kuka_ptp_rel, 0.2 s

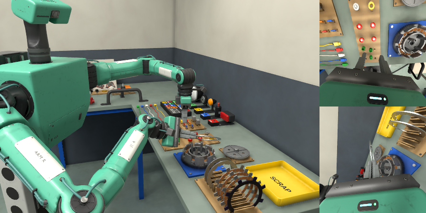R joints 61 19 -77 112 4 -60 125, 612 115 167, 78 53 -32, 4 -55 -83, 2. L joints 91 63 -91 110 91 -90 63, 542 341 145, 0 0 -100, 27 -96 0, 40. Torso joints 640. Base. Camera 714 -750 585, -25 91 -33, 97 26 0

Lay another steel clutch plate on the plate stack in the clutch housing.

R: PTP_REL {A1 -6.08, A2 -3.64, A3 2.71, A4 -0.68, A5 -6.73, A6 -1.15, A7 9.45}
R: GRIP(0.4)
L: PTP_REL {A1 0.06, A2 -0.03, A3 0.03, A4 -0.02, A5 0.05, A6 -0.08, A7 0.01}
